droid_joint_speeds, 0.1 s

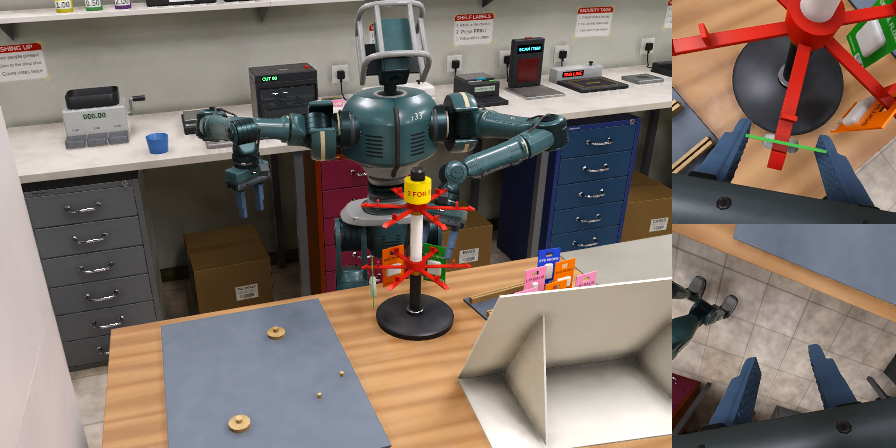R joints 142 79 -128 106 -77 100 161, 379 -422 248, -1 1 -100, 70 -72 -1, 46. L joints 99 34 -106 113 -113 55 -127, 482 40 139, 42 -30 -85, -60 -80 -1, 62. Torso joints 489. Base. Camera 1918 -321 907, -90 7 -42, 9 100 -3

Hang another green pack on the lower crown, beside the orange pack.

[0.00, 0.00, 0.00, 0.00, 0.00, 0.00, 0.01, 0.58, -0.02, -0.27, 0.05, 0.09, -0.26, 0.44, 0.92, 0.45, 0.000, 0.000, 0.000, 0.00]
